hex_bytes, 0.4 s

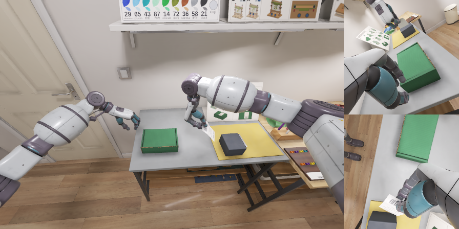R 174 521 479, 72 66 -22, -63 75 20, 0, tips 21 48 153, 30 65 155, 6 64 153. L -254 586 523, 14 99 2, -98 14 -14, 25, tips 22 -35 153, 30 -81 155, 6 -81 155. Base. Camera 1524, 0 67 74, 100 0 0

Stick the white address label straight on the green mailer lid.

86B9176C680954C5A4FFF8067F47FC80080080080080C800800800800800800800CA7800800800800800800800800800800800800
